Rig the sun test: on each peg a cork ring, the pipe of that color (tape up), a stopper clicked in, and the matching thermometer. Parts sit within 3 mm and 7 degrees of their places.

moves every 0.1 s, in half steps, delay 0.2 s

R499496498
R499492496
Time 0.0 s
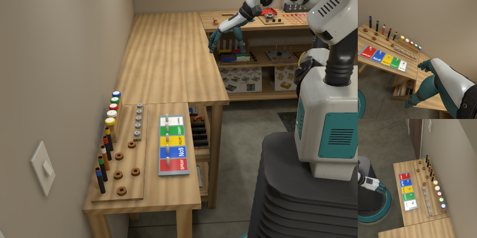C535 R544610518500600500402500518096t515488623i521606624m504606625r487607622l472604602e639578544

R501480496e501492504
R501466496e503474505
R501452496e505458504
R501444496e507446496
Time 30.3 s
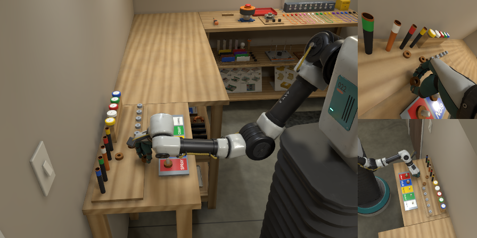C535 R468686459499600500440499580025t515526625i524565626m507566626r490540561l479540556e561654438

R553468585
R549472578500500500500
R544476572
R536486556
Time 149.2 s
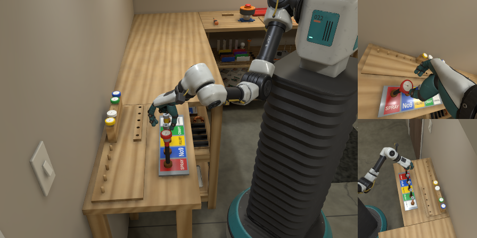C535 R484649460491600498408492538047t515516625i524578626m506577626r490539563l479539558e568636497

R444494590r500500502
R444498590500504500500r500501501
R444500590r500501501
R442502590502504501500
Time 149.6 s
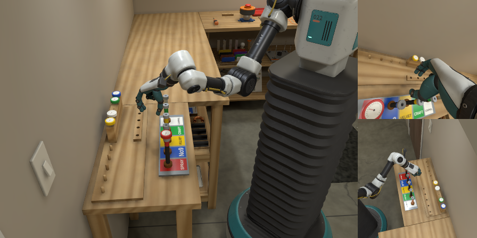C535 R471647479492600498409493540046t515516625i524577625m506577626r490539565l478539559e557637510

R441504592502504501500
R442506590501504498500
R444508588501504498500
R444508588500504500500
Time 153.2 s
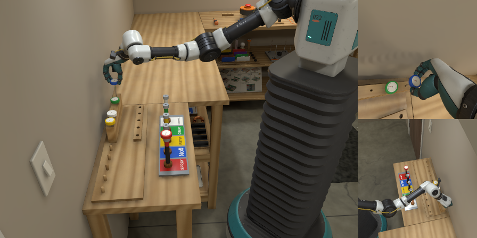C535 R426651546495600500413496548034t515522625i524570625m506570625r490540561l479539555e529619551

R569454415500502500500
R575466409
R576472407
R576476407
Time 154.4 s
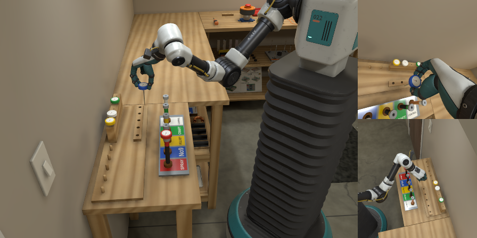C535 R467632494495600500413496549034t515522625i524570625m506570625r490541560l478540554e545632519

R568494419
R556498433501502498500
R544500448
R530504465
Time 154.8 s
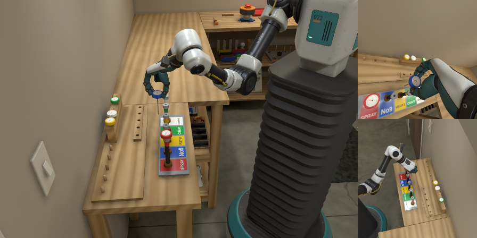C535 R481631477495600500413496549034t515522625i524570625m506570625r490541560l478540554e557632502

R517508484
R507510498
hold
hold
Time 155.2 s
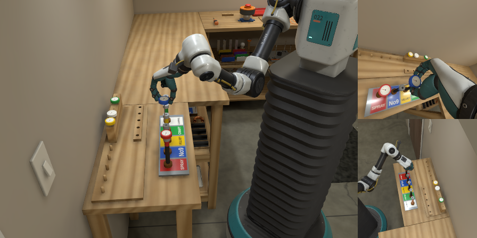C535 R486633471495600500414496550034t515522625i524570625m506570625r490541560l478540554e563632496

hold
R504500499
R504506501501500496500
R504514501
R504518501
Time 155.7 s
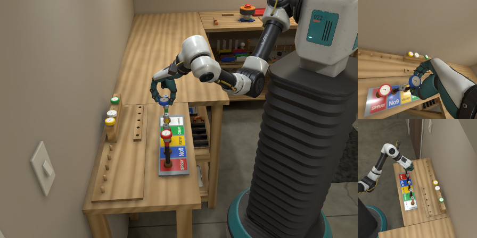C535 R486634471496600500414496550034t515522625i524570625m506570625r490541560l478540554e563632496

R504522501
R504526501
R504542501
R502560501
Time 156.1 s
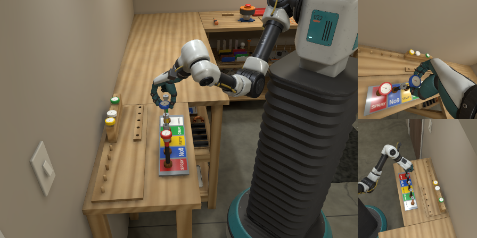C535 R486638471497600500413498550034t515522625i524570625m506570625r490541560l478540554e564634497

R502566501
R502558501
R504540501
R504522499
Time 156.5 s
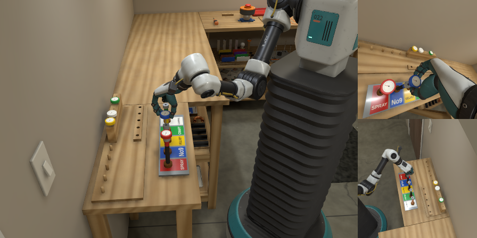C535 R486649471498600500413498550034t515522625i524570625m506570625r490541560l478540554e567638501

R502508499
hold
hold
hold
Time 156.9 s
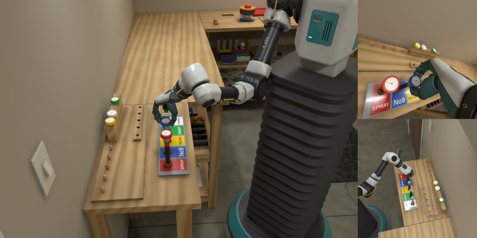C535 R486656471497600500413498550034t515522625i524570625m506570625r490541560l478540554e569639503

R504498501t500504500i500498500m500498500
R504500501t501500500i500499500m500499500
R504502501t500498500i500502500m500502500
R502496499t500496500i500505500m500504500
R502480499t500494500i500507500m500507500r500500502l500500501
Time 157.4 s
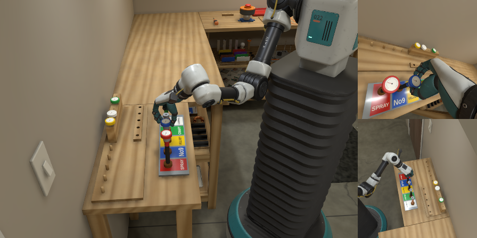C535 R486656471497600500413498550035t515521625i524571625m506571626r490541560l478540554e569640503

R495462503499498502500t500496500r500499504l500499503
R463460515501494504500r500499504l500499504
R427470530501488504500r500500504l501499504
R401490541500484506500t500501500r500500502
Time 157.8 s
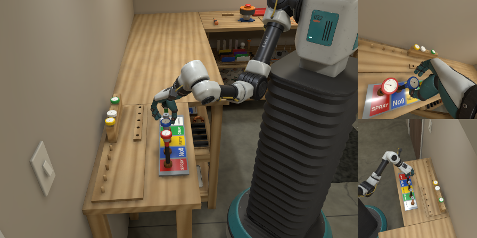C535 R485652471497600500413497549047t515515625i524577625m506577626r490540562l478540556e568639502

R395506543500484508500r500500502
R395516542500484508500l500500501
R396518540500484508500
R398522540500484508500
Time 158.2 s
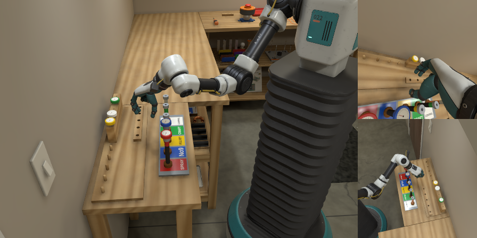C535 R464652480493600500409493540047t515516625i524578625m506578626r490540565l479539559e555636510

R400524539500486508500
R407526536500486508500
R419526531500488506500
R437524526500490506500
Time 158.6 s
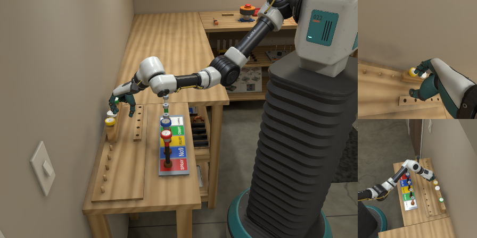C535 R443657488488599500405489530047t515516625i524578625m506578626r490540566l479539559e543630517

R456522517500492506500
R479518509
R495514503
hold
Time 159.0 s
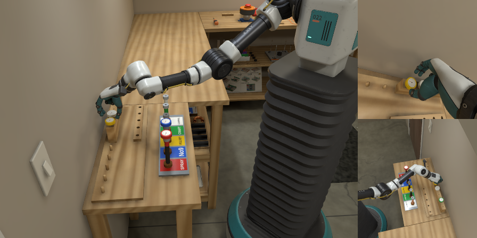C535 R430663493485599499404486523047t515516625i524578625m506578626r490540566l479539559e536623518

hold
R504496499
hold
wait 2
R504512499
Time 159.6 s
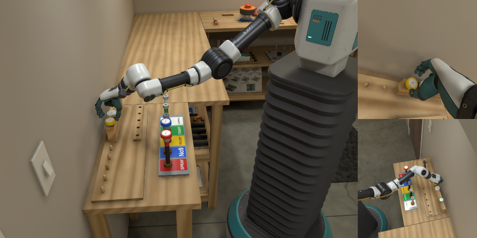C535 R429664493484599499404485523047t515516625i524578625m506578626r490540566l479539559e536622518

R504526499t500506500i500495500m500494500
R504526501
R502512501t500506500i500495500m500494500
Rt500506499i500495500m500494499
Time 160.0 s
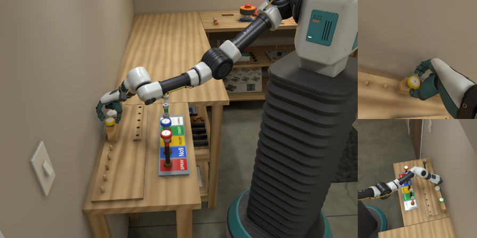C535 R430668493485599499404485523042t515519625i524575625m506575626r490540566l479539559e536622518

Rt500501499i500495500m500499499
Ri499499500m500499500
Rt500506499i499499499m500497499r500500499l500500499
R504490501r500500497l501500498
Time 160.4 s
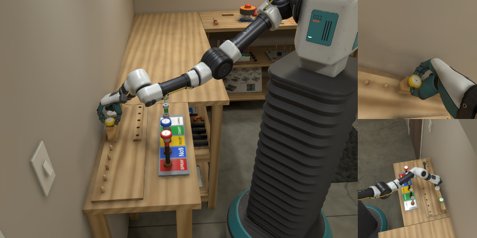C535 R429670493484599499404485523036t515521625i524571626m506572625r490540566l479539559e536622517

R504454501l501500497
R504416501i500498500r500500497
R502390501r500501498l500501498
R510394501r500501498
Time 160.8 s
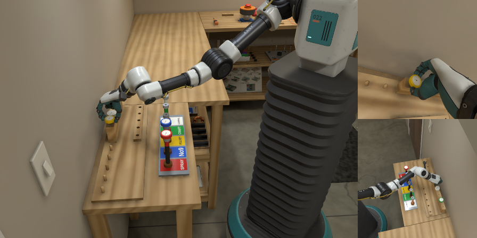C535 R429664493484599499404485523035t515522624i524572625m506571625r490540563l479539557e536622518

R535402495l500501499
R567416491r500501498l500500499
R592436488t500507499i500497500l500500499
R605450488l500500499
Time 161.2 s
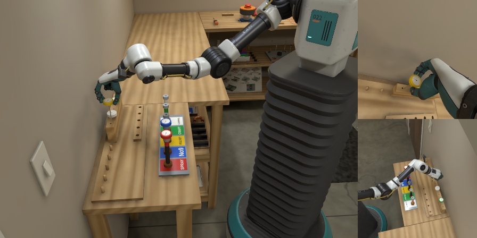C535 R433644492484599499404485523035t515522624i524572625m506571625r490541561l479540555e535622519

R611462489
R615466490m500496499l500501499
R615474490
R615480490501502498500
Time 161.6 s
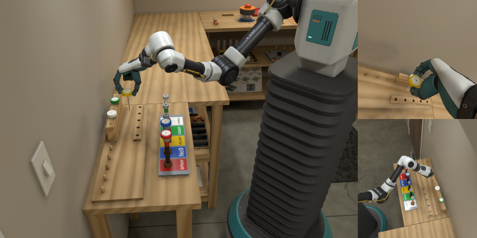C535 R454635490484599499404484523035t515522624i524572626m506572625r490542560l478540554e543631521

R607488494
R595494495
R577498499
R560502500
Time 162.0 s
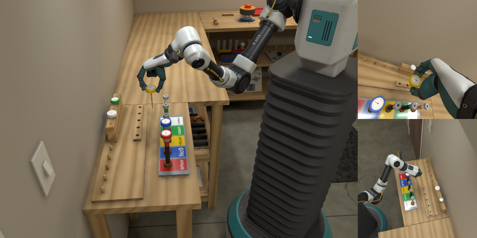C535 R476631489484599499404484524035t515522625i524571626m506572625r490542560l478541554e555639518

R535508501
R515512500
R504508499
hold
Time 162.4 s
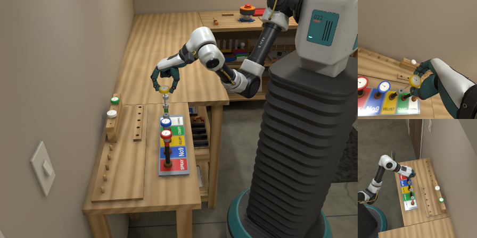C535 R486633489484599499404485524035t515522625i524571626m506572625r490542560l478541554e564644515

hold
hold
R504502499498500501500
R504508499494500500500
R504514501
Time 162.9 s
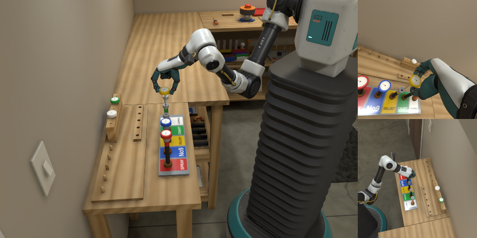C535 R486634489485599499404485524035t515522625i524571626m506572625r490542560l478541554e565644516

R502518501
R502520501
R504526499
R504544499
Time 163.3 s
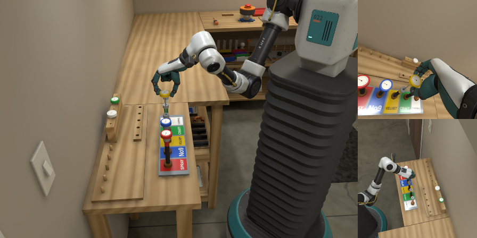C535 R486637488484599497404486524035t515522625i524571626m506572625r490542560l478541554e566646518

R502560499
R502566501
R504560501
R504542499
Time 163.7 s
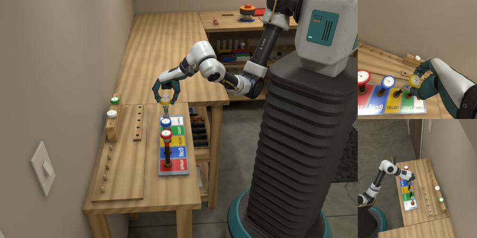C535 R486646488485599497404486524035t515522625i524571626m506572625r490542560l478541554e570648522

R502522499
R502506499
R502500501
hold
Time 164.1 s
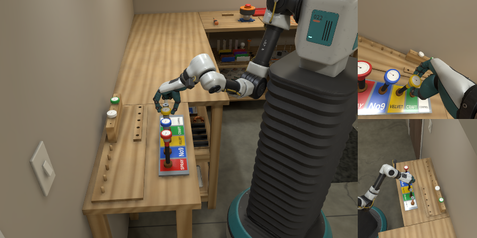C535 R486656488485599497404486524035t515522625i524571626m506572625r490542560l478541554e574651525

hold
R502498499t501505499m500498499r500500499
R502502499t500502500i500499500m500499500r500500499
Rt500499500i500501500m500501500r500500501
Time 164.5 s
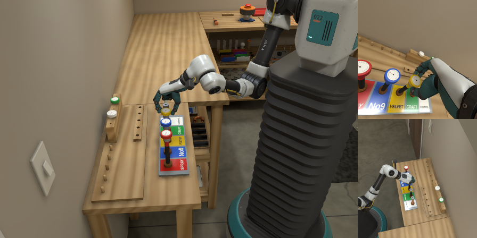C535 R486656489485599497404486524035t515522625i524571626m506572625r490542560l478541554e574651525

R502496499t500497500i500503500m500503500r500500501
R502480499t500495500i500506500m500505500
R498462501t500494500i500506500m500506500r500500502l500500502
R476448518500502500500t500497500i499503500m500503500
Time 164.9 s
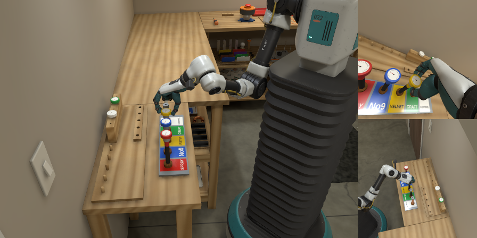C535 R486656488485599497404486524039t515520625i524573626m506574625r490542560l478541554e574651526

R452448539500504500500l501498503
R431464556500506500500r500500502l501498503
R421488561
R418502562500504500500r499500502l500500502
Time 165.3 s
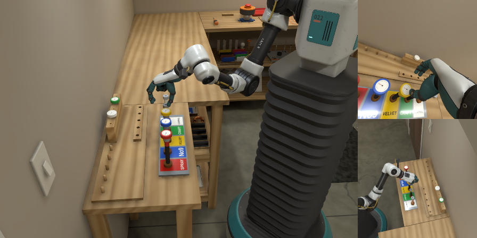C535 R479647493484599497405486526047t515516625i524578626m506578625r490542562l479540556e566648527

R418510564501506502500r499500502l500500502
R420514563501506502500
R423518560500504500500r500499501
R421520561500504500500r500499501
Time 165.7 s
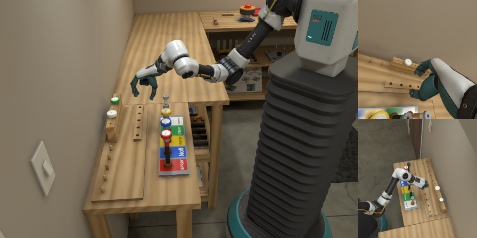C535 R462649507485599498406486530047t515516625i523578626m506578625r490541564l479539559e552642542

R421522561499506502500
R421524561499506502500
R424526558501504502500
R429526555501504502500
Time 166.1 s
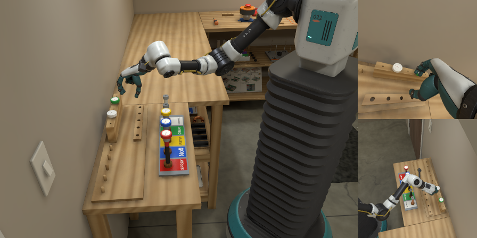C535 R445654520485599498407486533047t515516625i523578626m506578625r490540565l479539560e544635551

R439526547502504501500
R452524537
R466522526499502502500
R484518514
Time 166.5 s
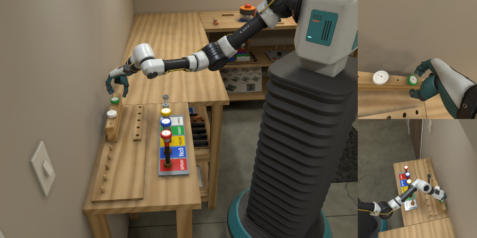C535 R431660531485599499407487536047t515516625i523578626m506578625r490540566l479539560e537629550

R497512503
R504506499
hold
hold
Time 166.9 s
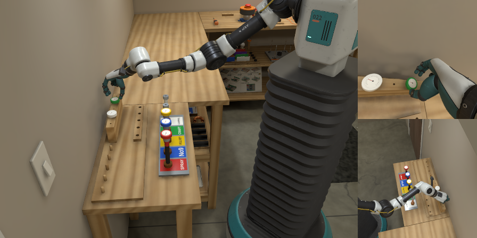C535 R427664533485599499408486536047t515516625i523578626m506578625r490540566l479539560e535627548

R502496499
hold
R502498499
R504512499
R504524499t500505500i500494500m500495500
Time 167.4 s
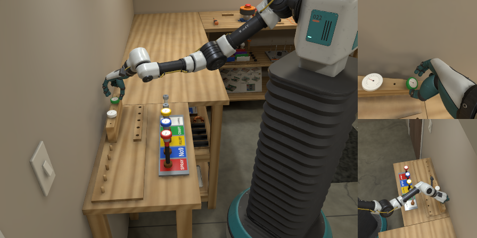C535 R427665533484599499408486536047t515516625i523578626m506578625r490540566l479539560e535627548

R504524499
R502512501t500505500i500494500m500495500
Rt500505500i500493500m500495500
Rt500505500i500494500m500495500
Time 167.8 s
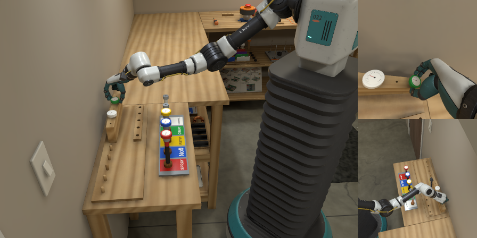C535 R427669533484599499408486536038t515520625i523572626m506573625r490540566l479539560e536628547

Rt500499500i500499500m500498500
Rt501505499i500497499m500498499l500500499
Rt501507499i500496499r500500497l501500497
Rt501509498i500495499m500497499
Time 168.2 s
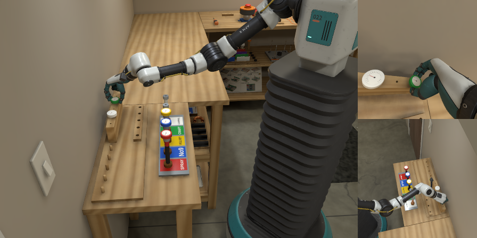C535 R427669533484599499408486536036t515520625i524570626m506571626r490540566l479539560e536628547

R504474499
R504434499r500500497l500500498
R502402501i499495499l500501498
R502390501
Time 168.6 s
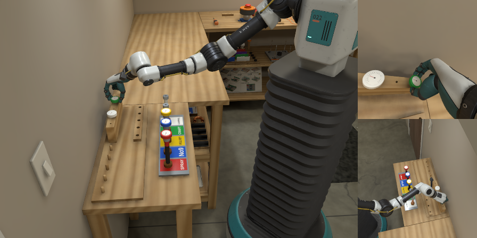C535 R427667533484599499408486536034t515521624i524570626m506571625r490540563l479539557e536628547

R516394494r500501498l500501498
R540404484
R564420472
R583442463
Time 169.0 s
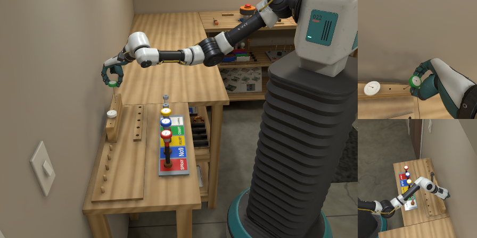C535 R429646532484599499408486536034t515521624i524570626m506570625r490541560l478540554e533624551

R593456457
R597468456501502498500
R600474453
R600480453
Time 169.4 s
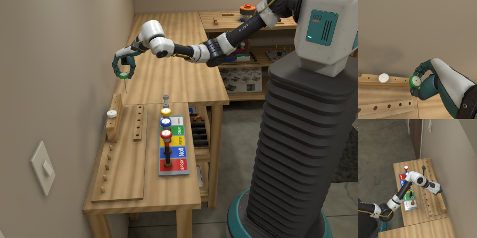C535 R445635525484599499408485536034t515521624i524570626m506570625r490541559l478540554e536627555

R600484453
R603488452
R598490454
R590494459
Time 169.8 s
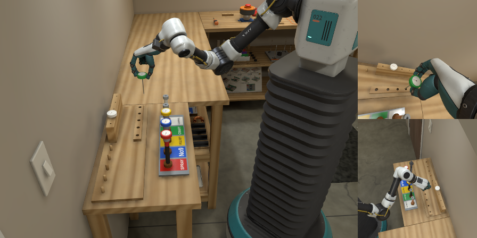C535 R465631516484599499408485537034t515521624i524570626m506570625r490541559l478540554e543634551

R574500465
R560504471500502500500
R538508482
R521512491
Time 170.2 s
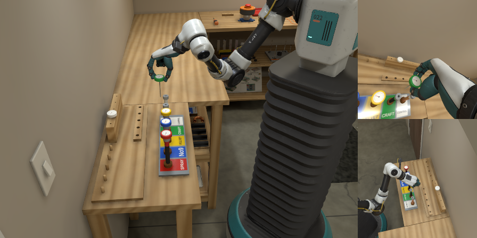C535 R481631508484599499408486537034t515521624i524570626m506570625r490541559l478540554e553642538

R507510498
R502504499
hold
hold
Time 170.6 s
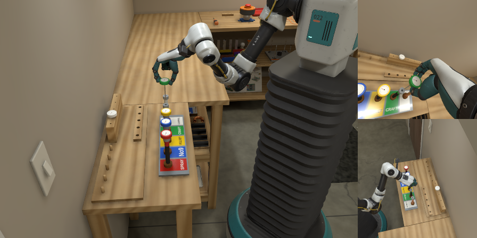C535 R485633506484599499409486538034t515521624i524570626m506570625r490541559l478540554e558645534

R502496499
hold
hold
R502502499499500498500
R503508497499500496500
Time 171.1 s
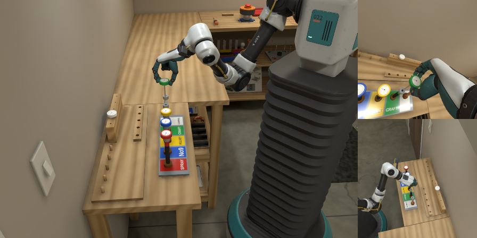C535 R485633506484599499408486538034t515521624i524570626m506570625r490541559l478540554e558645534

R503514497
R504518499
R504522499
R502526499
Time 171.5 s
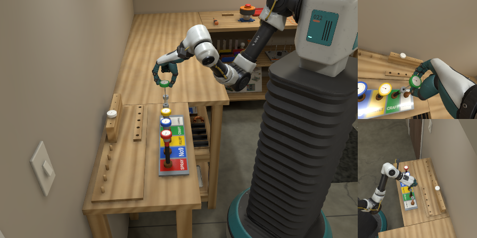C535 R485636506486599499408488538034t515521624i524570626m506570625r490541559l478540554e558646534

R502544499
R502560501
R502566501
R502560499
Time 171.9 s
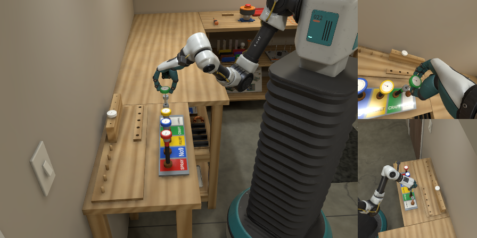C535 R485644506486599499408488538034t515521624i524570626m506570625r490541559l478540554e562648537

R502542499
R502524499
R502506499
R502500499
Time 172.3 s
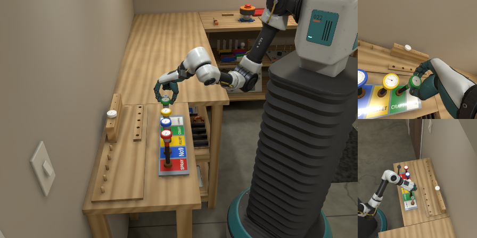C535 R485655506486599499408488538034t515521624i524570626m506570625r490541559l478540554e568651541

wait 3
R502500499t501505499i499496499
R502502499t500502500i500499500m500499500
Rt500499500i500501500m500501500
R502496499t500497500i500504500m500504500
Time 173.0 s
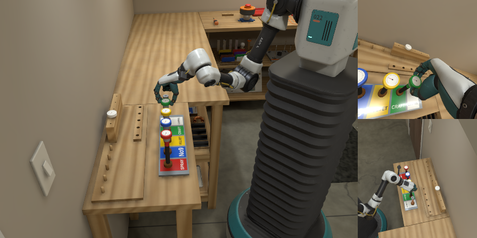C535 R485656506486599499408488538034t515521624i524570626m506570625r490541559l478540554e569651541

R502480499t500495500i500506500m500506500
R496462499t500494500i500508500m500506500r500500502l500500502
R465450501499496502500t500498500i500505500l500500503
R427454501502492501500l500500503
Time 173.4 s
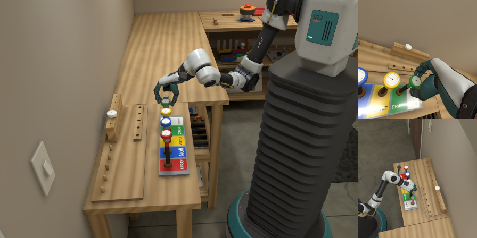C535 R485656506486599499408488538041t515518624i524573626m506574625r490541559l478540554e569651541

R399472503502492501500r500500502
R391492503502492501500r500500502l500500502
R390508501501492502500i500499500r500500502
R392516499501492502500r500500502
